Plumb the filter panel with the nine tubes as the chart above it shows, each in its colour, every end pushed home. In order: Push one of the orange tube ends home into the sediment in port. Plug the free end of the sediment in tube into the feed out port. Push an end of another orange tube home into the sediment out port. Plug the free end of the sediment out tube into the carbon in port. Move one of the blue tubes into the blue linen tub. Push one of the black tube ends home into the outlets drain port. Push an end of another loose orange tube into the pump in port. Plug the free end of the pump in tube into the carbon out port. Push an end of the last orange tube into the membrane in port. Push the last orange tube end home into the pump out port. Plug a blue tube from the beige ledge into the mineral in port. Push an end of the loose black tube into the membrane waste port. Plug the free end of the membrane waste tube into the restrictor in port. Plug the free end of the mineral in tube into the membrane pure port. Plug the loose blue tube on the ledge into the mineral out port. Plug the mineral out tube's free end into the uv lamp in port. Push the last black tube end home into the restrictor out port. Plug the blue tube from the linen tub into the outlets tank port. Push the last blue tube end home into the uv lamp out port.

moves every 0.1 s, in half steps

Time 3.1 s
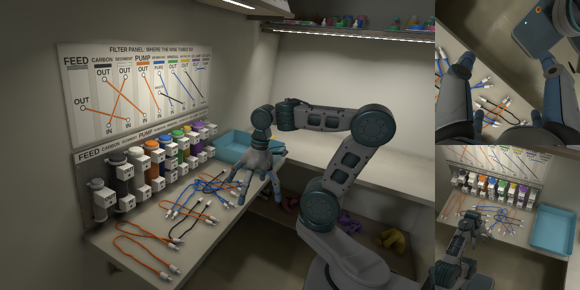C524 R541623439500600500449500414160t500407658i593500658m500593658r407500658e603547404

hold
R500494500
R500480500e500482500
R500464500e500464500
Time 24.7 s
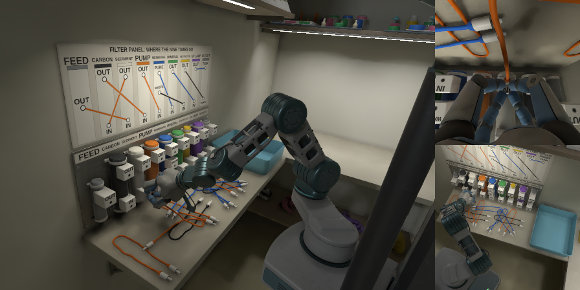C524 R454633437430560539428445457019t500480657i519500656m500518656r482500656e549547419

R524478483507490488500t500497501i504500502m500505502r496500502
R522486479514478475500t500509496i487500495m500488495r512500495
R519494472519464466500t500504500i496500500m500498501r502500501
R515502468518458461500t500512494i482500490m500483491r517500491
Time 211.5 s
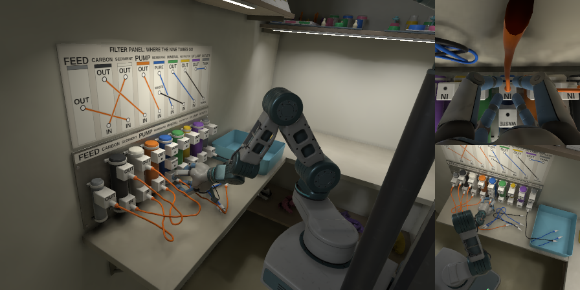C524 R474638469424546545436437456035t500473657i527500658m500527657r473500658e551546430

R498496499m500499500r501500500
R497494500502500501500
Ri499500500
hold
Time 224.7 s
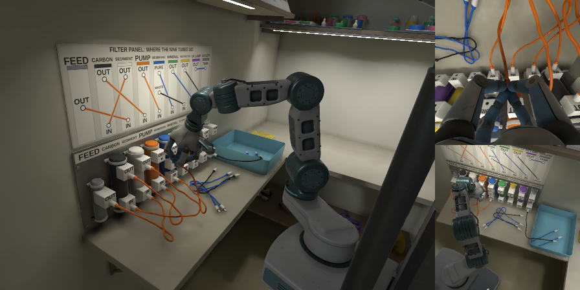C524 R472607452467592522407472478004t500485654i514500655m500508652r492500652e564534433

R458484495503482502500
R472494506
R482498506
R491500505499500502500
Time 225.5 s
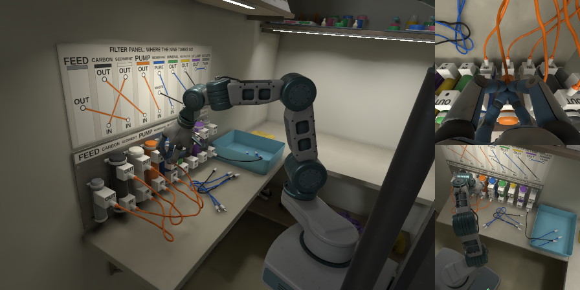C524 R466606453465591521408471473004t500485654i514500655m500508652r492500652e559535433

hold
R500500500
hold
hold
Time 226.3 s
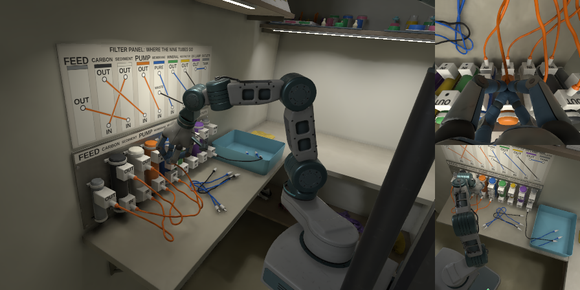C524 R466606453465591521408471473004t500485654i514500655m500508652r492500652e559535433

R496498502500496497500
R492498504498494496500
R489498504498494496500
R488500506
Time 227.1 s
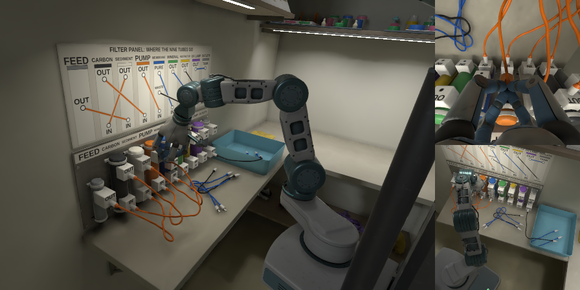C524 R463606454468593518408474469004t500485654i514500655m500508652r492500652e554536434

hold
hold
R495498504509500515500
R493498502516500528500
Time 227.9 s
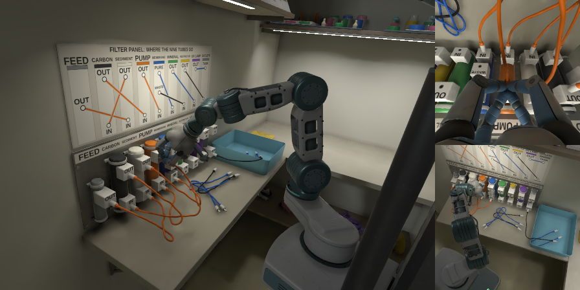C524 R463606454443576533419455463004t500485654i514500655m500508652r492500652e565534432

R495498504520500536500
R494498505520500536500
R494498505520500536500
R492498507518502532500e494510488
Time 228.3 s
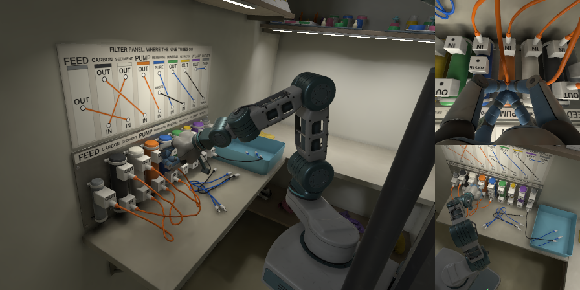C524 R463606454428555541431443456005t500484655i514500655m500508652r492500652e569533430

R486496512511500521500
R476494517504500508500
R474494520498502499500
R474494520496502495500
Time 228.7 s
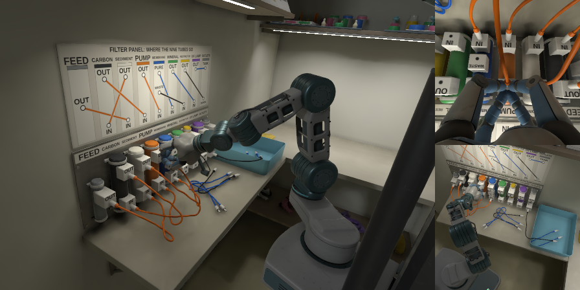C524 R462605455427554542431442455005t500484655i515500655m500508652r492500652e569534430

R475496519495500494500
R482496514495500494500
hold
R486498512502502501500
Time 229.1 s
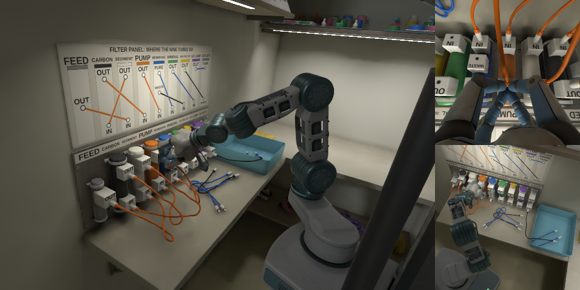C524 R461605455430560540428445457005t500484654i515500655m500508652r492500652e569534431

hold
hold
R490500510500500503500
R492500507
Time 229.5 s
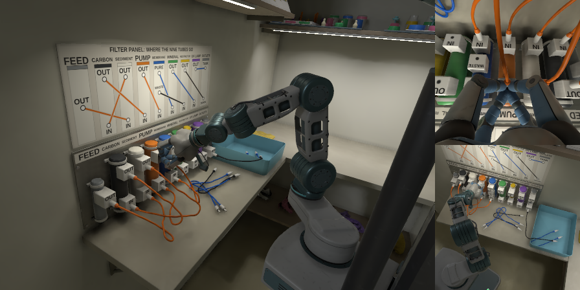C524 R461605455431561539428445457005t500484654i515500655m500508652r492500652e568534431

R498500503
R503500500502500501500t500531478i457500460m500463465r536500466
R504500498t500524485i465500473m500472477r527500478
R507498498t500508496i487500492m500494495r506500496
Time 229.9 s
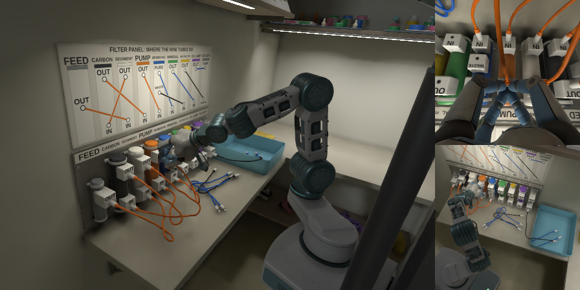C524 R461605455431560540428445457005t500484655i515500655m500509652r492500652e569534431

R512490494t500495502i505500501m500511504r488500505
R521482489500500497500t500493503i508500503m500513505r486500506
R536478483502496494500t500492503i509500503r488500505
R547478478507492488500t500498501i505500502m500505502r495500502
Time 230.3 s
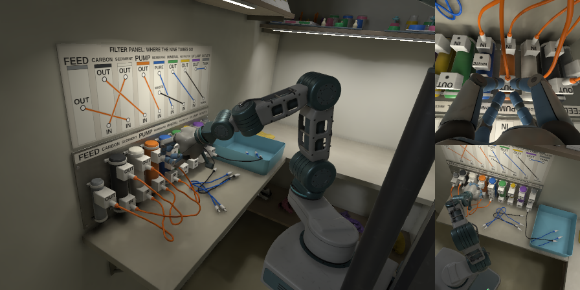C524 R467601452431561539428448455024t500477657i522500657m500520657r479500657e574533431

R571484471511480476500t500509496i487500494m500488495r513500494
R592490463516470467500t500504500i496500500m500498501r503500500
R609494461519462459500t500511495i482500491m500483492r518500491
R613498459519458456500t500498502i504500503m500504503r495500503
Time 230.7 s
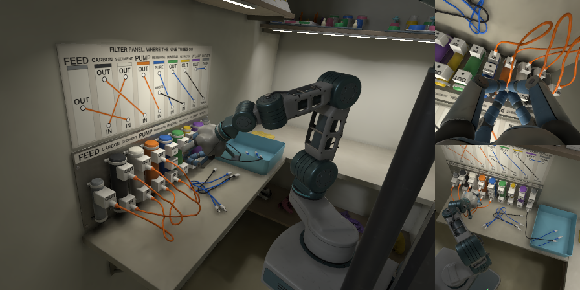C524 R487599444440573533431472433006t500486655i511500654m500512654r490500653e589531435

R609500461519454456500t500509495i486500492m500486492r514500492
R600498466516450457500t500494503i507500504m500506503r493500504
R576498481513446457500t500496502r493500503
R550500498512444459500t500495503r492500504
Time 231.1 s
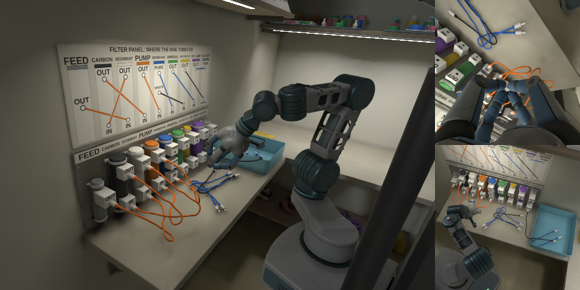C524 R506599439453586522456499410014t500482657i516500657m500516656r484500656e603533441

R527500511511442460500
R514498518509440462500m500502501
R510498523505438464500
R510500523501438466500
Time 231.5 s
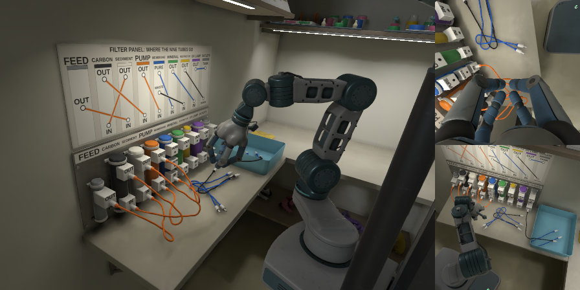C524 R510600442471595510501511401017t500482657i518500657m500518657r482500657e601532436

R510506523498436470500
R511520521495436474500
R512548520494436475500
R514578518490436477500
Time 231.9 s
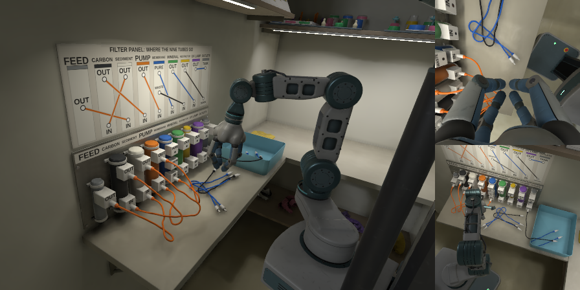C524 R513607446489599497548502412017t500482657i518500657m500518657r482500657e592531435

R515602517488436480500
R515614517485438483500
R516616515484440485500
R515610514483446486500
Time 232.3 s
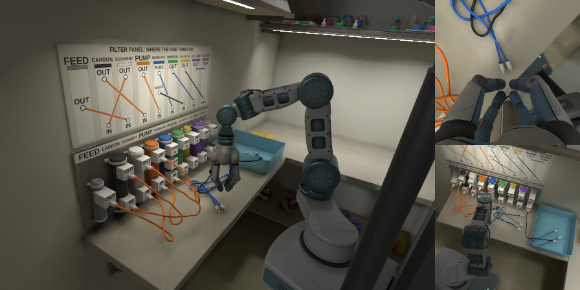C524 R517631449507598484581485443017t500482657i518500657m500518657r482500657e576534441

R511584511486458492500
R507552508490472497500e467522523
R505524504496486499500e489514511
hold
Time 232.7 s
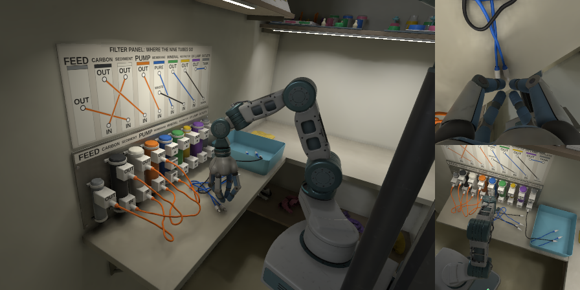C524 R519641450513597479589479459017t500482657i518500657m500518657r482500657e567539446

hold
hold
hold
R500506503495502496500t500498500i503500500m500502500r497500500
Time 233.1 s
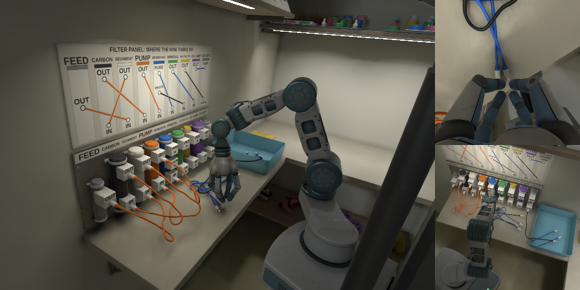C524 R519641450513597479589479459018t500482657i518500657m500518657r482500657e568539446

R499512504491502493500
R497520508483502489500m500502500r498500500
R496526512480504487500
R497528513481504488500
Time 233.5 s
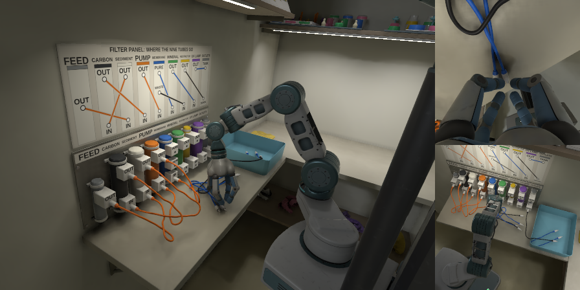C524 R518645452521592467585467460021t500480657i521500657m500520658r479500658e560543452

R498528509485502491500
R502522504492496494500
R505516504497490498500
R506510505500486500500
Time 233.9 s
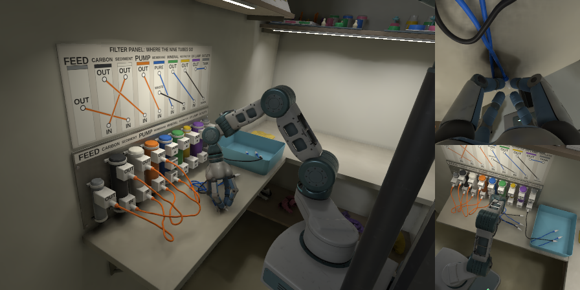C524 R519650453526589463586461466021t500480657i521500657m500520658r479500658e554548457

R508508506500484500500
R506508505500486500500
R505508504500492500500t500498501
R502504501
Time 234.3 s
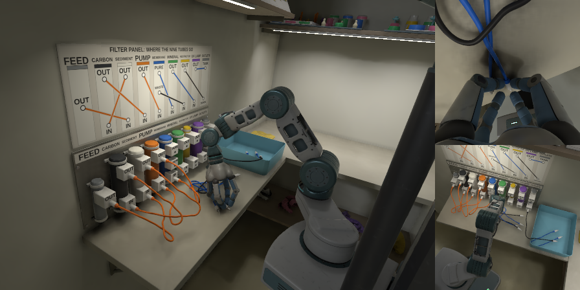C524 R520651454528589465588462473021t500480657i521500657m500520658r479500658e554549457

hold
hold
R499504502
R499506502m500495500r505500500
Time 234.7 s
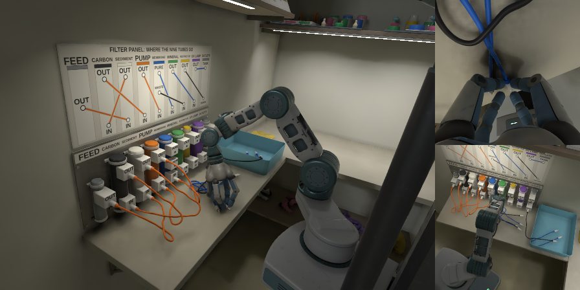C524 R520651454528589466588462473021t500481657i521500657m500520658r480500658e554549457

R499506502t500504498i492500496m500492496r508500496
Rm500492496
Rt500504499i492500497r505500497
hold
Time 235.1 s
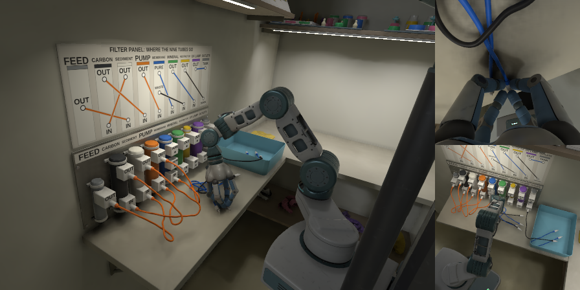C524 R520651454528589466588462473011t500482656i519500656m500513654r487500654e553550457

Rm500499500
hold
hold
R498504499
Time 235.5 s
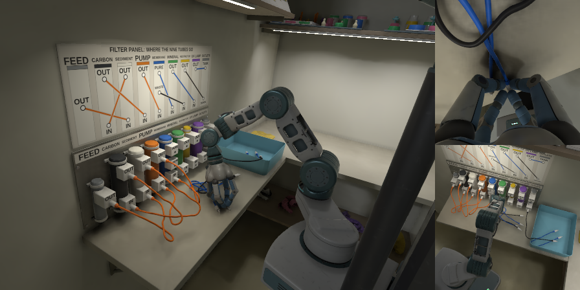C524 R520651454528590466588462473011t500482657i519500657m500512654r487500654e553549457

R497502498
R492502494
R489502491
R487502490
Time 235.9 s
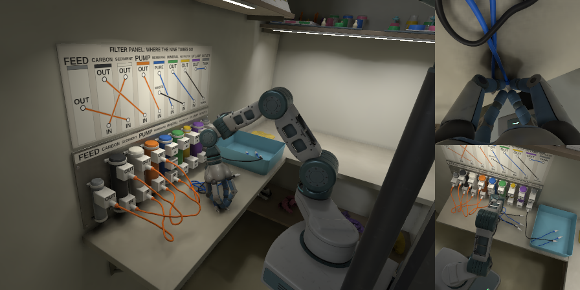C524 R518651453529589466588461473011t500482657i519500657m500512654r487500654e553550456

R491502493t500502499i495500498
Rt500501500i498500499
Rt500499500i501500500m500501500r499500500
hold
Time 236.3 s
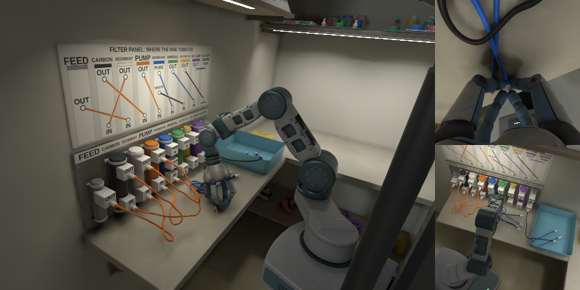C524 R518651453529589466588461473012t500482657i520500657m500513654r487500654e552550456

hold
hold
hold
Rt500503499i494500497m500499500r501500500
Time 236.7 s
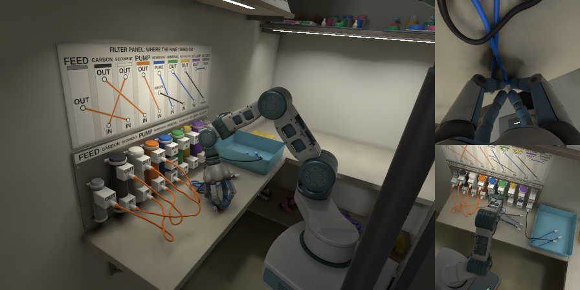C524 R518651453529589466588461473013t500482657i520500657m500513654r486500654e552550456

R497500498i493500497m500498500
hold
hold
Ri495500498
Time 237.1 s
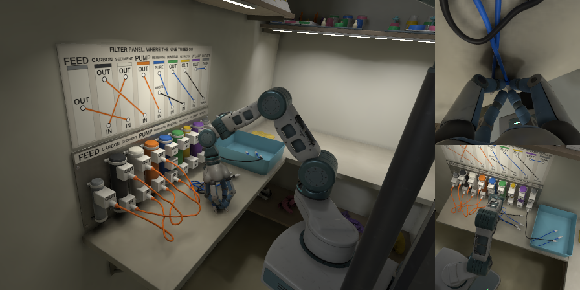C524 R517651452528589466588462473011t500482657i519500656m500512655r487500654e552550456

hold
hold
Rt500502499i497500499
Rt500501500i499500500
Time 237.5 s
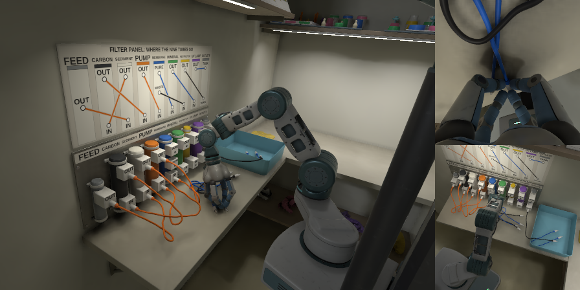C524 R517651452528589466588462473011t500482657i519500656m500512655r487500654e552550456

Rt500498500i502500500m500502500r498500500
Rt500497500i503500500m500504500r497500500
Rt500497500m500503500r497500500
hold
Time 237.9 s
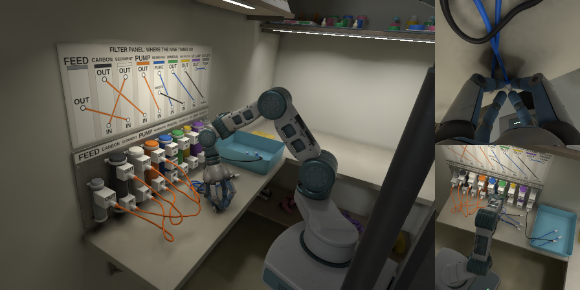C524 R517651452528589466588462473016t500480656i522500656m500515655r484500654e552550456

hold
Rt500498500
R500502500
R500504500t500497501
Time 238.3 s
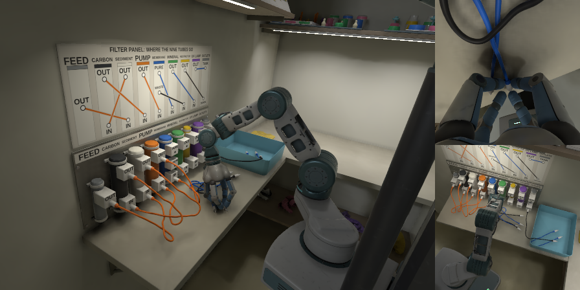C524 R517651452528589466588462473016t500480656i522500656m500515655r484500654e552550456

R502504501
R502504501
hold
Rt500496502
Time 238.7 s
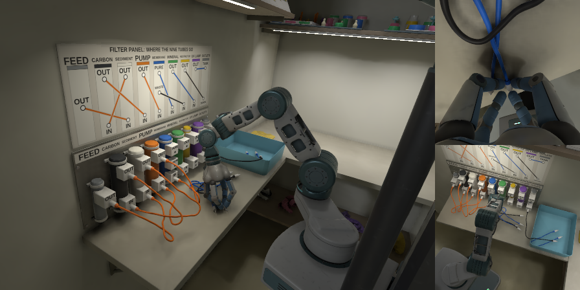C524 R517651452528590466588462473016t500480656i522500657m500515655r484500654e552550456

hold
R502504501500500500500
R502510504493498509500t500495502i500500499
R504516508485494519500t500495503
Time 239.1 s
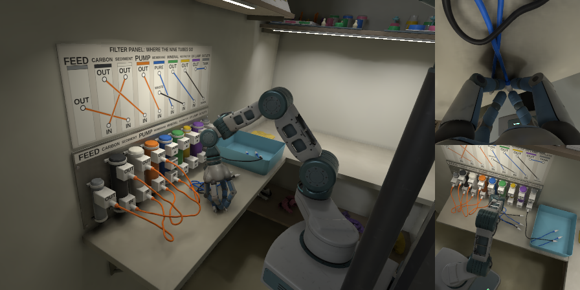C524 R517652453524590463591465476015t500481655i521500655m500515655r484500654e553550457

R504516508486496517500t500493503i503500501m500505503r494500503
Rt500505498i487500495m500489495r511500495
R500516503t500518490i471500483m500471481r529500482
Rt500527482i460500469m500459465r541500466
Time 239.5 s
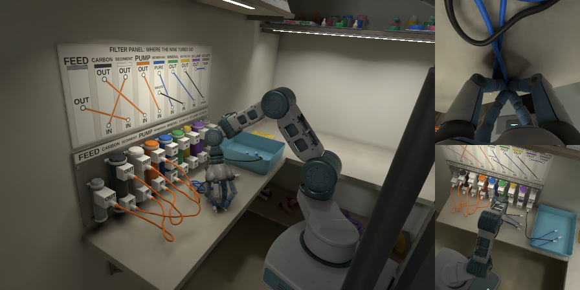C524 R518652453520589460593470479011t500483654i517500653m500513654r495500649e555550459

Rt500527481i460500467m500460464r532500471
R500514500t500525483i462500469m500462466r523500479
Rt500521487i466500475m500469474r509500495
Rt500517490i470500479m500482487r495500509
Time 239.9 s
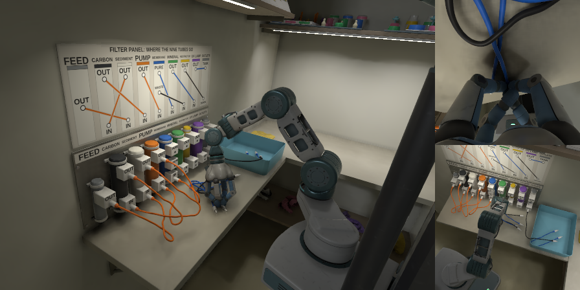C524 R518652453520589460593470478000t500485653i516500654m500500646r514500631e555550459

Rt500514492i474500483m500489493r489500514
Rt500511495i479500488m500493497r486500517
Rt500507497i484500491m500498500r482500518
Rt500503499i489500495m500502503r479500520
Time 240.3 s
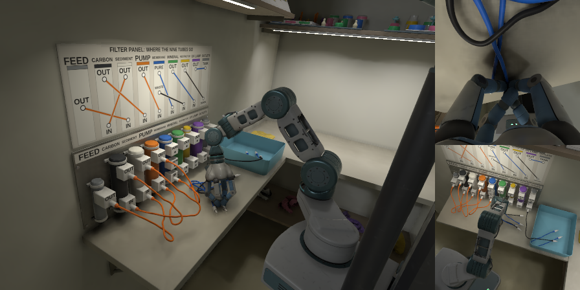C524 R518652454520589460593470478000t500485653i517500655m500502648r513500634e555550459

Rt500500501i494500498m500507505r475500521
Rt500496502i499500500m500510506r472500521
R501516496
R503510492501502498500m500499499r483500510
